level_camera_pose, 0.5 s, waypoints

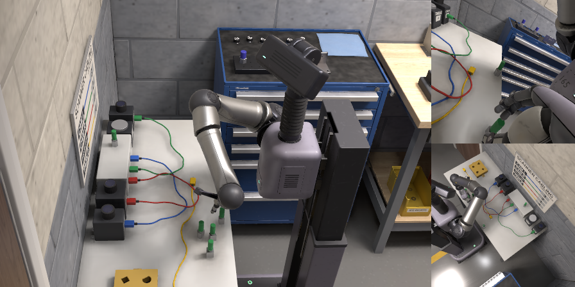R 61 1205 1146, -32 94 13, 36 0 93, 29, tips 12 18 105, 20 60 105, 5 60 106, -8 34 55. Base. Camera 1311, 3 64 77, 100 -5 0
R515801536468594513536500593029t500500500i500500500m500500500r500500500 B500500500

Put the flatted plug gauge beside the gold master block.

R508802530466594491474500597029i500500501
